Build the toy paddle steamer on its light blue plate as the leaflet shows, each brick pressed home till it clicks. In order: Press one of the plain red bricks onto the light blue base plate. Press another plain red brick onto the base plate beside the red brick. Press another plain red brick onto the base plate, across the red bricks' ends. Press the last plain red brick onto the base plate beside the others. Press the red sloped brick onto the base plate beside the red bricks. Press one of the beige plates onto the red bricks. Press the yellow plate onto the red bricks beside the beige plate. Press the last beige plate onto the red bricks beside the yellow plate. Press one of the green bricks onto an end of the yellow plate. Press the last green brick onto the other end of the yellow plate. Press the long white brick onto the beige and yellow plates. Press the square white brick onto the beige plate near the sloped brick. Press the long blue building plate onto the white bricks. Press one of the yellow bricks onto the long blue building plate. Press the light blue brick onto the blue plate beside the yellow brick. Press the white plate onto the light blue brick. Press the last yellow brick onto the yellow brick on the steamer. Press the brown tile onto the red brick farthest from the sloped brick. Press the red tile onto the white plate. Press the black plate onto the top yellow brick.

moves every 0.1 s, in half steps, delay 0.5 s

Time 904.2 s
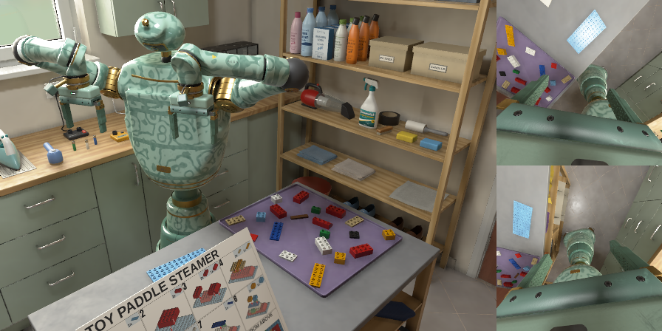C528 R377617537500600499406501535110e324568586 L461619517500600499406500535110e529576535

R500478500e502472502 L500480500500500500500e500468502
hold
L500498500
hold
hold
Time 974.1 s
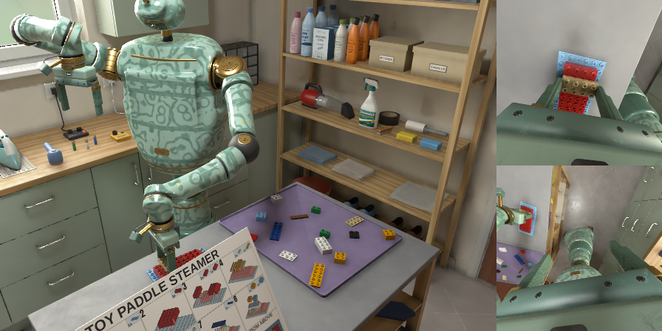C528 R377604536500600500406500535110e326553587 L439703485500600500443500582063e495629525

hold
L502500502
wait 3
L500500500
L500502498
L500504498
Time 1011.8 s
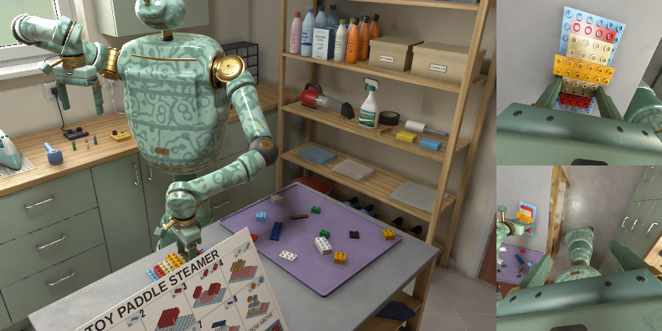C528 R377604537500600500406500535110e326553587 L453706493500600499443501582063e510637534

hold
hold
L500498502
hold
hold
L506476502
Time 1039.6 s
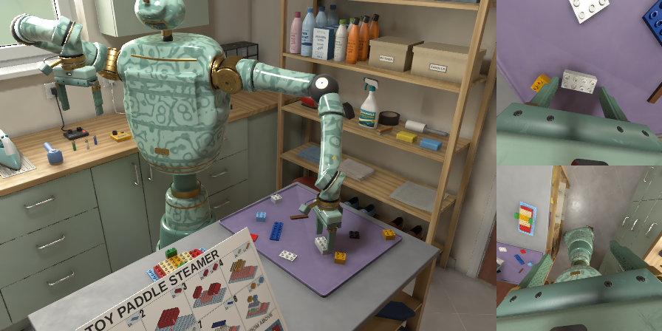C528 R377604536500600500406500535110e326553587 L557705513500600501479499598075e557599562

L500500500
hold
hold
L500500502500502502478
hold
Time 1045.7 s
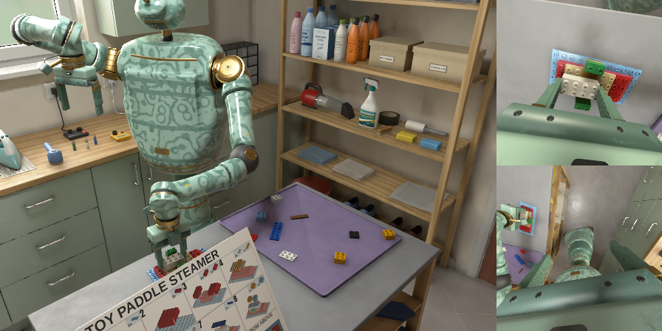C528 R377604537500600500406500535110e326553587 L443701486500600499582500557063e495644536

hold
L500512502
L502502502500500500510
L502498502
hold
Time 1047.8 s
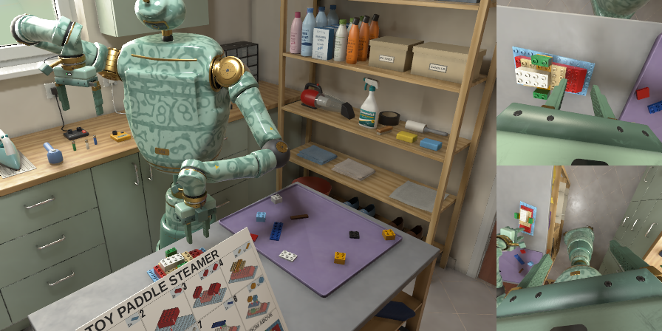C528 R377604536500600500406500535110e326553587 L463694506500600498583501555046e522642546

L591506589
L591506589500504500500
L589504589500504500500
L587504589502504500500
L585504589502504500500
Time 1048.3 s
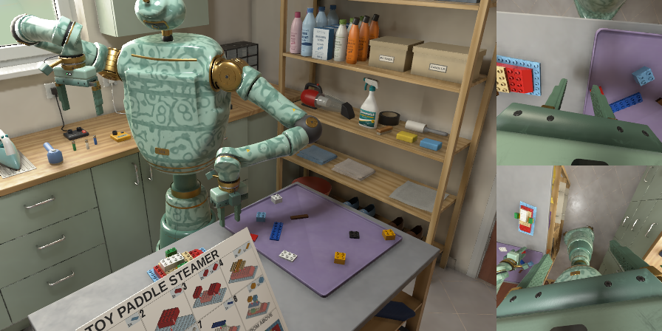C528 R377604536500600500406500535110e326553587 L485695529500600499585501553046e549626561

L585504595
L579504597500504500500
L563504599500506500500
L541504596
L509512576502504500500
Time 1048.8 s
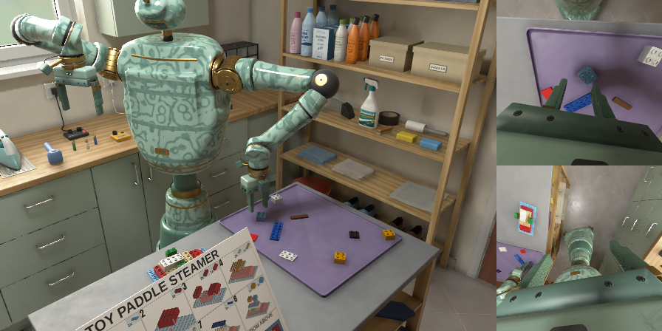C528 R377604536500600500406500535110e326553587 L508697553500600499587500550046e556589560

L489520548
L486520522500502498500
L494516508
L500510502
L500506500
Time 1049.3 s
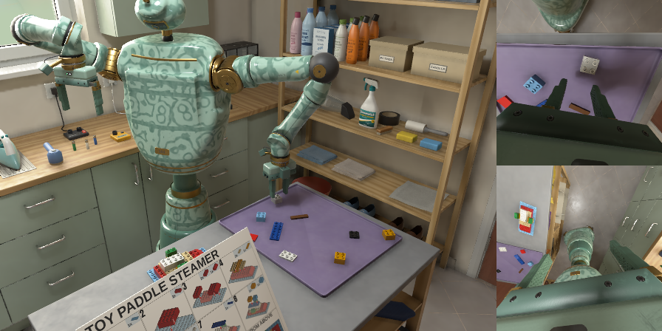C528 R377604536500600500406500535110e326553587 L526698577499600500588501547046e556580561

hold
hold
hold
L498508500
L498518502
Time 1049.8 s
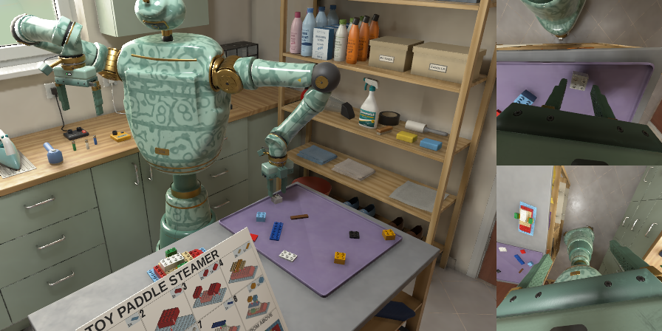C528 R377604536500600500406500535110e326553587 L524702584500600500589500546046e558587563

L498524502
L500522502
L500516500
hold
L500502500
hold
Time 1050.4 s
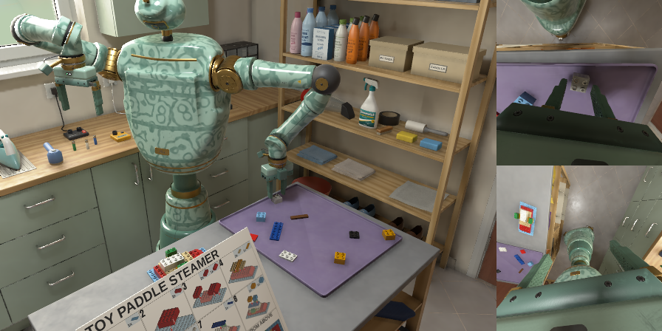C528 R377604536500600500406500535110e326553587 L524704584500600500589500546046e558589564

hold
hold
L500500502500500500475
hold
hold
hold
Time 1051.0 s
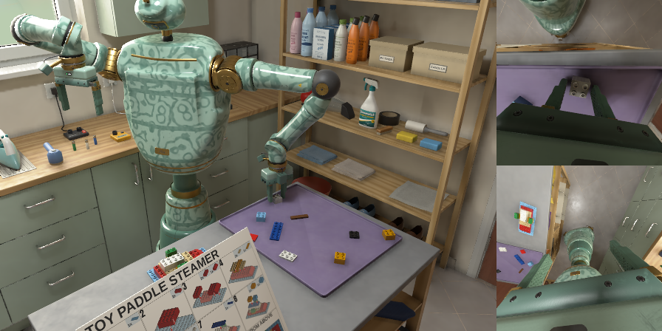C528 R377604536500600500406500535110e326553587 L524708584500600500589500546046e559593565

L500498500
L500494500
L500482500
L500464500
L494454480500490500500
L479452440500474500500
L467462406500456502500
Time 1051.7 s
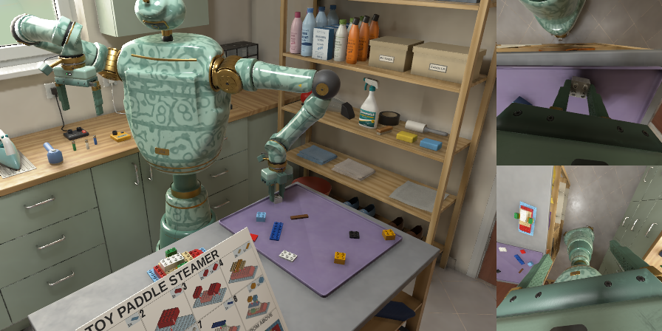C528 R377604536500600500406500535110e326553587 L524708584500600500589500546031e559593565

L457478386500440502500
L445490383500434502500
L433492387500436502500
L423492395500442500500
L417492401500446500500
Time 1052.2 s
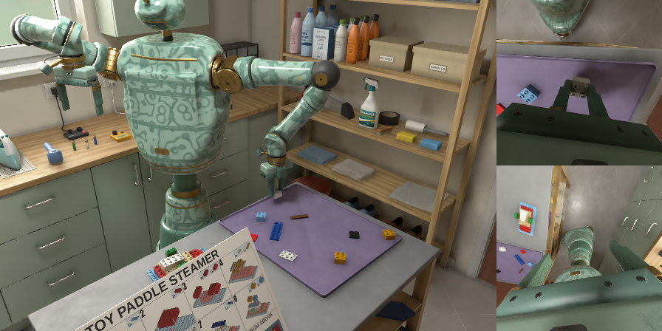C528 R377604536500600500406500535110e326553587 L521698576500600500582500557031e556581561

L411492403502448502500
L411492407502452502500e466648492
L407492407500452500500e442642473
L405492407500450498500
L407492409500448498500
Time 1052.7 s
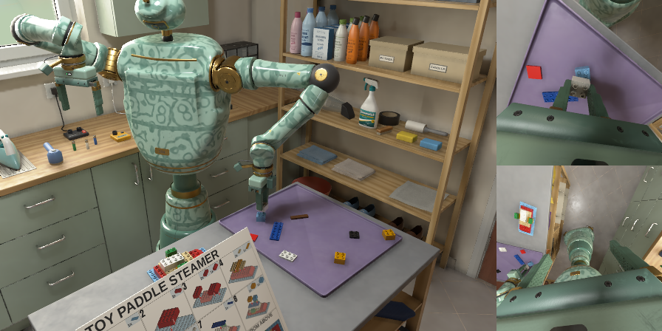C528 R377604536500600500406500535110e326553587 L505696547500600500540500592031e557597562

L407492407500444498500
L407494407498446498500
L407494407498448500500
L419500419498454500500
L435510437498460498500
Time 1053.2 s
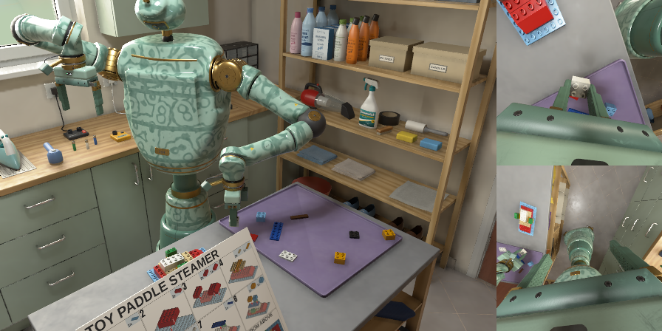C528 R377604536500600500406500535110e326553587 L484694524500600501500499600031e546626557

L456524456498470498500e434520483
L478538478498486500500
L494538492
L502524500
L504510500
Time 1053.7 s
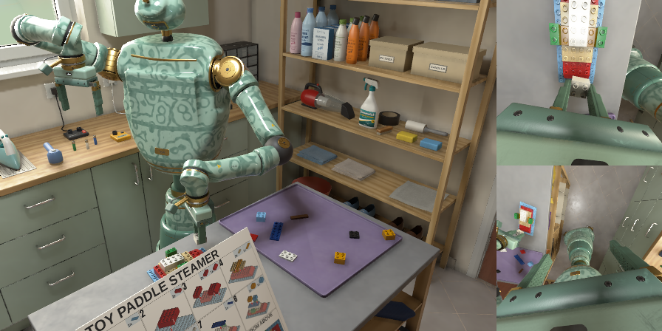C528 R377604536500600500406500535110e326553587 L460693500500600501454499589031e519639541

hold
L502502502
hold
hold
hold
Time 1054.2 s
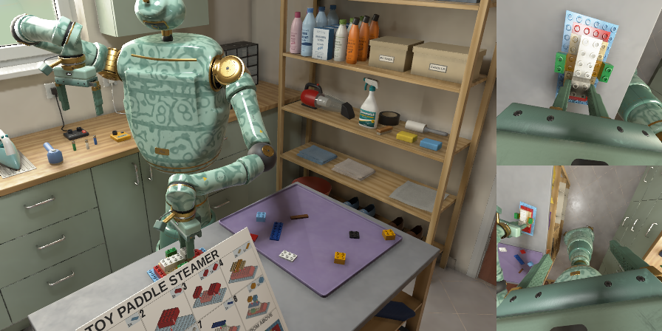C528 R377604536500600500406500535110e326553587 L453700493500600500443499582031e509643539

hold
L498500498500500498500
L496502496
L494502498
hold
hold
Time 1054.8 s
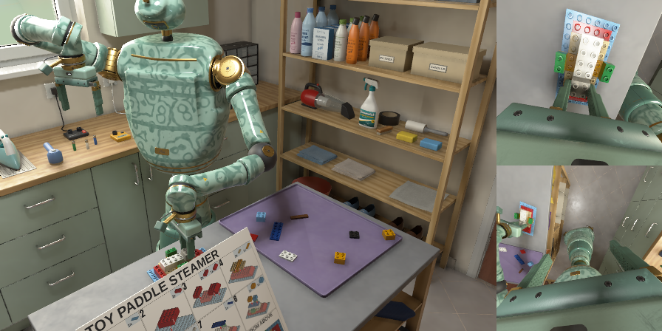C528 R377604536500600500406500535110e326553587 L454700494500600500443500582031e509643539

hold
hold
hold
hold
hold
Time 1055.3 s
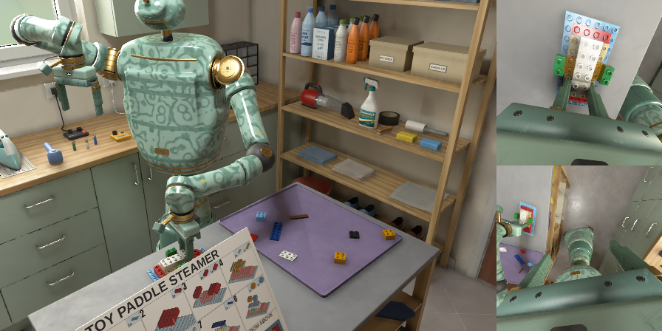C528 R377604536500600500406500535110e326553587 L453701493501600500443500582031e508643539

hold
L500504500
L500508500
L500510502
L500510502
L500514502
L500516502
L500516502
L502518502500500500500
L502520502
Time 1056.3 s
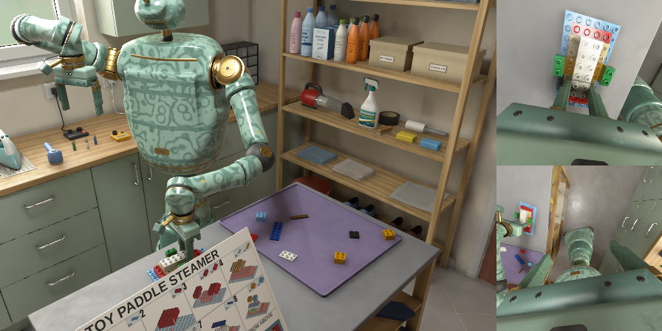C528 R377604536500600500406500535110e326553587 L453702493501600500443500582031e507643539

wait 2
L502510502
L502502502500500500510
L502500502500500500507
L500496502
hold
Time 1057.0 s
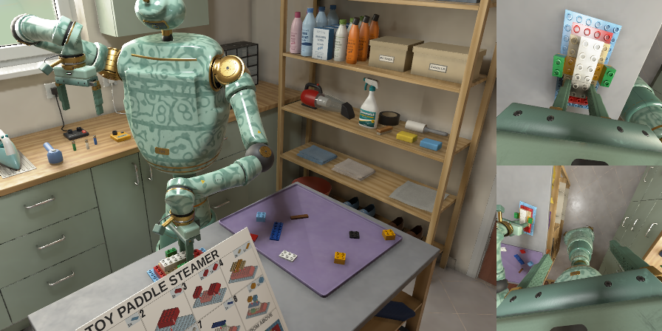C528 R377604537500600500406500535110e326553587 L453702493501600499443501582031e507644539

hold
hold
hold
hold
hold
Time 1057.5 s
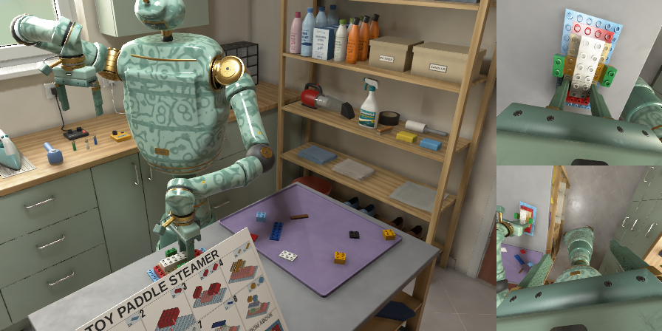C528 R377604536500600500406500535110e326553587 L453702493501600500443501582038e508644539

L500476500
L508456504500498500500
L538456524500488500500
L572470545502476500508
L597490559502470500500
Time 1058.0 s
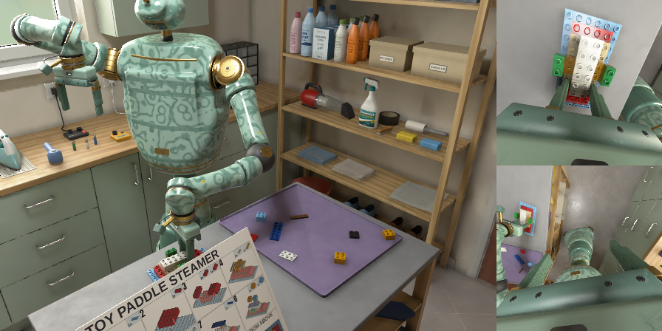C528 R377604536500600500406500535110e326553587 L453702493501600499443501582038e508644539

L605502565502468500500
L607508567502468500500
L607508567502466500500e601448565
L611508569500466500500
L609508567500466500500
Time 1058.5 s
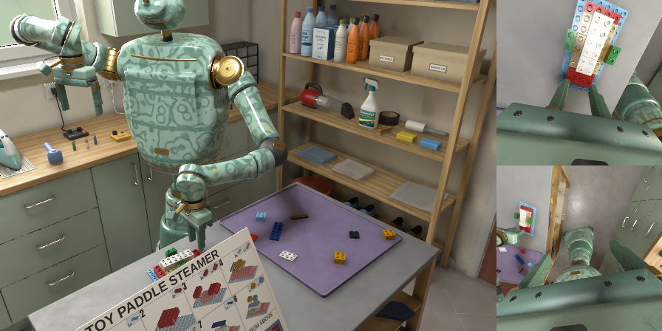C528 R377604536500600500406500535110e326553587 L463694499501600499434501575046e518640541

L611508567502466500500
L609508567502466500500
L605506563500470500500
L595508557500474500500
L574514545500478500500
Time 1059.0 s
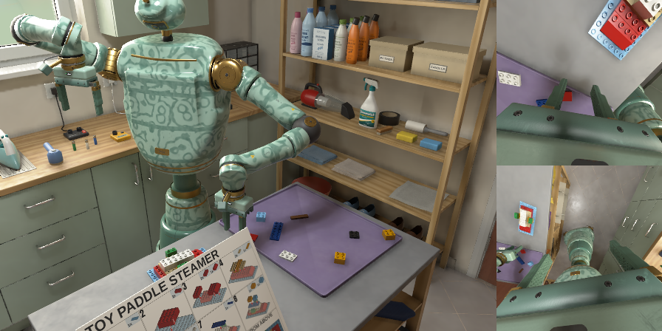C528 R377604536500600500406500535110e326553587 L490696517500600499415501553046e545627556

L550520531500482500500
L524518516
L508514506500496500500
L500510502
hold
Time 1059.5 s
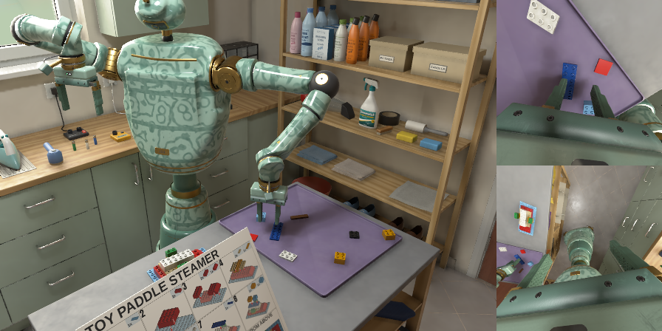C528 R377604536500600500406500535110e326553587 L518699534500600500404500527046e557589561

hold
L500500500
hold
hold
hold
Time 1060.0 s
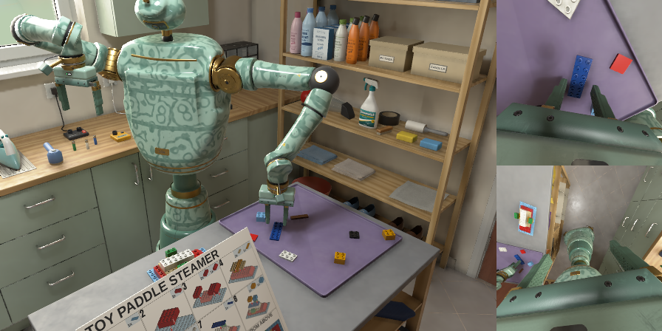C528 R377604536500600500406500535110e326553587 L521702536500600500402500522046e557590561

L502514500500502500500
L502528500500504500500
L500534500
L500530500500502500500
L500520500
L500510500
hold
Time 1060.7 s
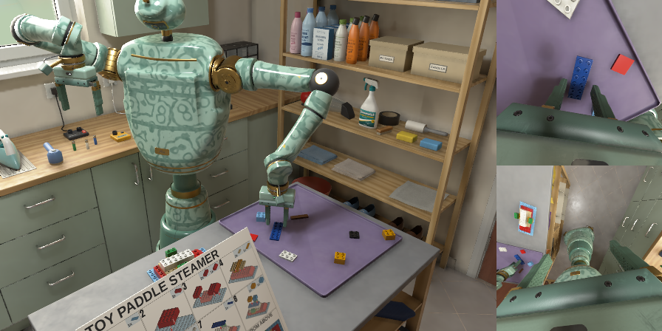C528 R377604536500600500406500535110e326553587 L521705536500600500403500523046e557593562

hold
hold
L500500502500500500487
hold
hold
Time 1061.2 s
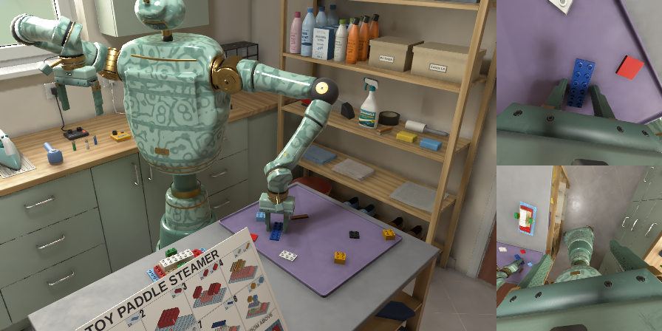C528 R377604536500600500406500535110e326553587 L521710535500600500403500524046e558599563

hold
L500498500500500500488
hold
hold
L500500500
hold
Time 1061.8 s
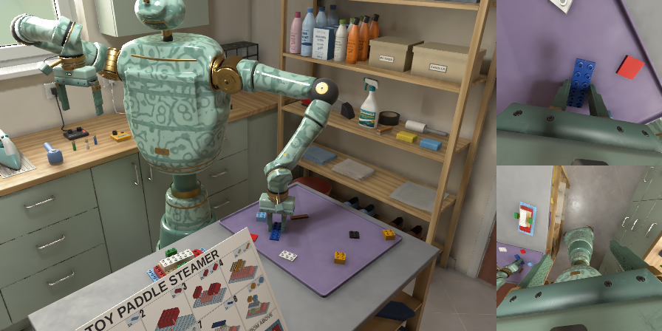C528 R377604536500600500406500535110e326553587 L521710536500600500403500524033e558599563

L500498500
L500486500
L500466500
L486452492500504500500
L460444476500512500500
L432452459502518500500
L409468447502524500500
L397480439502528502500
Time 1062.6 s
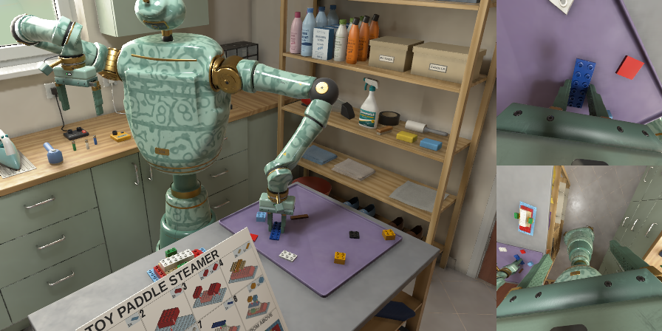C528 R377604536500600500406500535110e326553587 L521709535500600500403500524031e557598563

L393486435500528502500
L395486435498528500500
L393486435498530498500
L393488435500530500500
L395490435500530500500
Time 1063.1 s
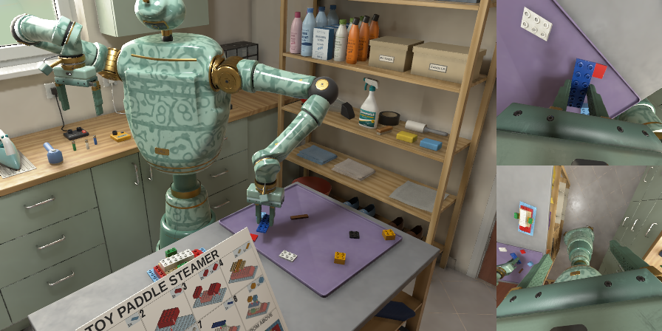C528 R377604536500600500406500535110e326553587 L509697528500600501407500536031e557602562

L395492435498530500500
L395496437498528500500
L399498439498526500500
L403500441498524500500
L417506451498520500500
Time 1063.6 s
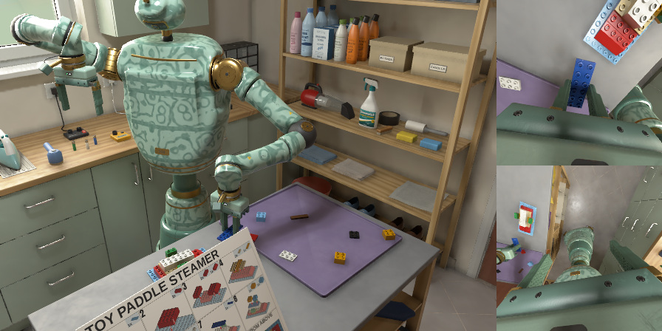C528 R377604536500600500406500535110e326553587 L482694511500600501419500558031e539633553

L444516467498516502500
L470518480498510502500
L490514494
L500508500
hold
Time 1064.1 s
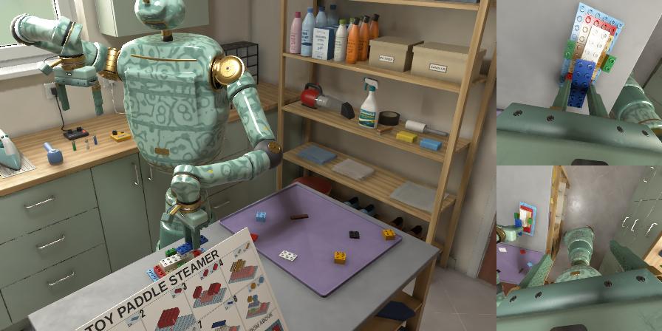C528 R377604536500600500406500535110e326553587 L455693493501600501436500577031e511641537

L502502500500500500500
hold
L502500502
hold
hold
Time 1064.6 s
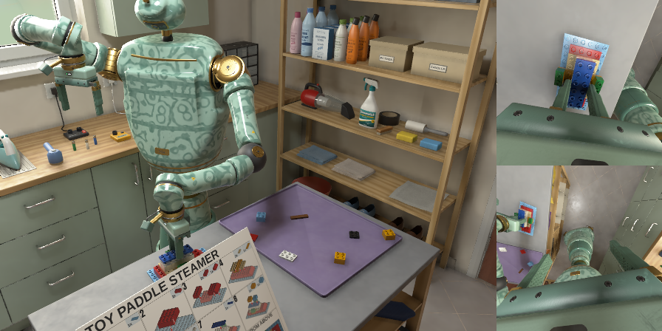C528 R377604536500600500406500535110e326553587 L446696488500600500442500582031e501642535

hold
L500502500
L500504502498500500500
L500504502
hold
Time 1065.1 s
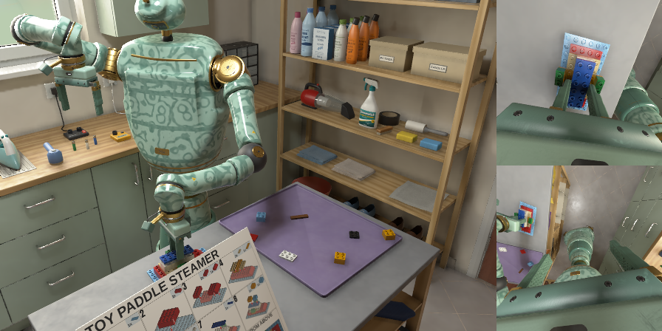C528 R377604536500600500406500535110e326553587 L447697488500600500442500582031e501642535

hold
hold
hold
hold
hold
hold
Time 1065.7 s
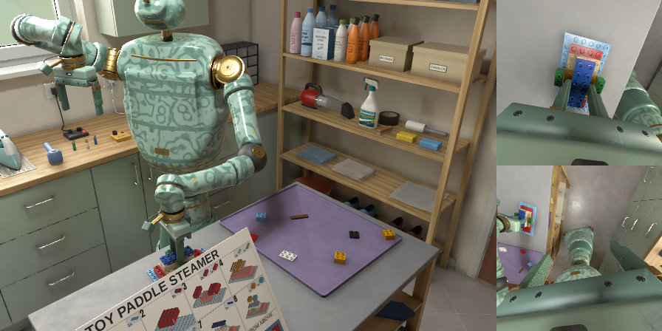C528 R377604536500600500406500535110e326553587 L447697489500600500442500582031e501642535

hold
L498500500
L498502500500502500500
L500504500
L500506502
L500506502
L500508502
L500512502
L500516502
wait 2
